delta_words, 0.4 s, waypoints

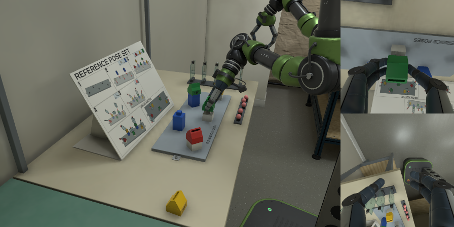R 465 369 1448, -2 99 -10, 87 -3 -48, 54, tips 0 -36 145, 12 35 146, -12 35 146. L 145 472 967, -38 91 14, -35 0 -94, 35, tips 0 26 145, 12 -26 146, -12 -26 146. Base. Camera 550, 0 47 88, 100 0 0

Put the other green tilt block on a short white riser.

R right 0 open 1t500500500i500501500m500501500 L down 14 close 15t500486496i500513496m500512497 B500500500
